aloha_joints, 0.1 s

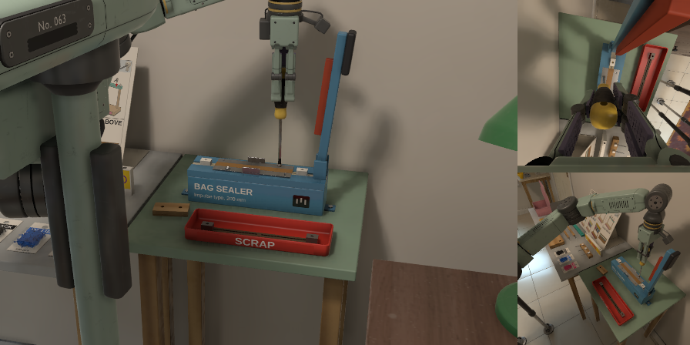R joints -24 107 78 74 77 105 20, 785 -155 241, 1 -2 -100, -96 -27 0, 30. Torso joints 612. Base. Camera -449 -498 642, 87 27 -41, 31 -95 3
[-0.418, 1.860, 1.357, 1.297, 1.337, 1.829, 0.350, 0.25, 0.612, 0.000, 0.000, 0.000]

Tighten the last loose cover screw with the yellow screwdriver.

[-0.419, 1.838, 1.331, 1.310, 1.360, 1.845, 0.844, 0.01, 0.612, 0.000, 0.000, 0.000]
